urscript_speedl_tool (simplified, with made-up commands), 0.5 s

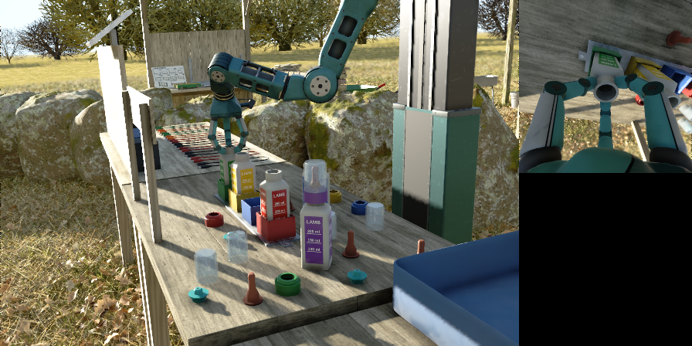R -102 298 1396, 3 100 -3, 10 -4 -99, 29, tips 0 -23 151, 21 12 151, -19 11 151. Base. Camera 1250, -1 26 97, 100 5 0

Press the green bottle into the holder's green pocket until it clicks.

speedl(in_tool([0.001, -0.001, -0.016, 0.00, 0.00, 0.00]), a=5)
rq_move(194)
set_thumb([0.000, -0.065, 0.036])
set_index([0.076, 0.043, 0.056])
set_middle([-0.073, 0.043, 0.054])
set_base([0.000, 0.000, 0.000])
